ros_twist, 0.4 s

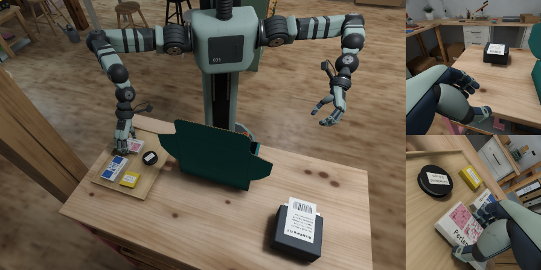R 446 -407 25, 0 0 -100, 94 -33 0, 51, tips 13 7 104, 17 71 105, 3 71 105, -11 71 102. L 485 276 144, 18 -69 -70, -97 -26 0, 34, tips 12 -16 105, 18 -62 105, 4 -63 105, -10 -63 102. Base. Camera 1031 -116 773, -63 -1 -78, 6 100 -5

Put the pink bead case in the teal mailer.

right_twist: {linear: {x: 0.013, y: 0.107, z: 0.108}, angular: {x: 0.00, y: 0.00, z: 0.46}}
right_gripper: {position: 0.036}
right_thumb: {thumb_x: -0.001, thumb_y: -0.007, thumb_z: 0.001}
right_index: {index_x: 0.000, index_y: 0.000, index_z: 0.000}
right_middle: {middle_x: 0.000, middle_y: 0.000, middle_z: 0.000}
right_ring: {ring_x: 0.000, ring_y: 0.000, ring_z: 0.000}
left_twist: {linear: {x: 0.000, y: 0.000, z: 0.000}, angular: {x: 0.00, y: 0.00, z: 0.00}}
left_gripper: {position: 0.034}
left_thumb: {thumb_x: 0.000, thumb_y: 0.000, thumb_z: 0.000}
left_index: {index_x: 0.000, index_y: 0.000, index_z: 0.000}
left_middle: {middle_x: 0.000, middle_y: 0.000, middle_z: 0.000}
left_ring: {ring_x: 0.000, ring_y: 0.000, ring_z: 0.000}
cmd_vel: {linear: {x: 0.000, y: 0.000}, angular: {z: 0.000}}
